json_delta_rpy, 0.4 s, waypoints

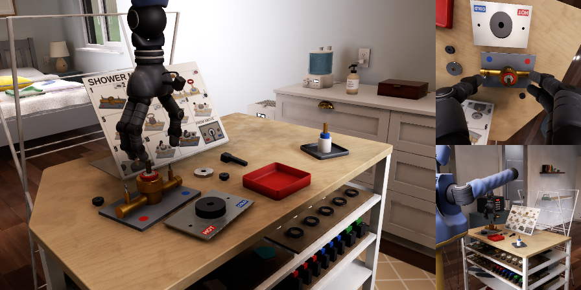R 763 106 150, 0 4 -100, 7 100 4, 91, tips 0 -63 177, 15 50 177, -15 51 178. Camera 233 694 420, 50 -80 -33, -85 -52 -4

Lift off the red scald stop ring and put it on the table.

{"arm": {"position": {"x": 22.6, "y": 3.2, "z": -28.8}, "rotation": {"roll": 0.6, "pitch": -0.1, "yaw": 0.1}, "grip": 0.38, "thumb": {"thumb_x": 0.0, "thumb_y": 16.0, "thumb_z": -1.2}, "index": {"index_x": 0.0, "index_y": -18.6, "index_z": -17.8}, "middle": {"middle_x": 0.0, "middle_y": -19.8, "middle_z": -17.9}}}
